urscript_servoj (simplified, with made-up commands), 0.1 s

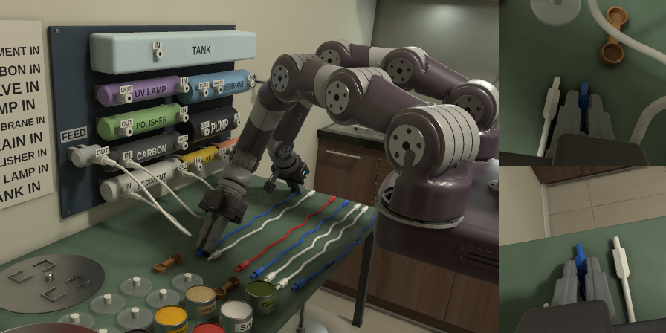R joints 0 68 9 81 114 -46 -32, 505 -333 878, 0 -66 -75, -100 0 0, 11. L joints -24 76 0 74 136 -58 -32, 503 130 878, 1 64 -77, 100 1 2, 11. Torso joints 798. Base. Camera -69 917 1398, 49 -81 -32, -85 -53 6
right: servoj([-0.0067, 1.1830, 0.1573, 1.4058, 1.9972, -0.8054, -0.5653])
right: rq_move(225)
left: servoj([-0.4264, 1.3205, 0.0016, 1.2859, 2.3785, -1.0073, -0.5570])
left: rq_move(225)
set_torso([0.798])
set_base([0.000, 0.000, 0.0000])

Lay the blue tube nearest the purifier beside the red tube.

right: servoj([-0.0052, 1.1880, 0.1546, 1.4021, 2.0061, -0.8063, -0.5785])
right: rq_move(255)
left: servoj([-0.4226, 1.3277, 0.0009, 1.2784, 2.3769, -1.0002, -0.5575])
left: rq_move(255)
set_base([0.000, 0.000, -0.0001])
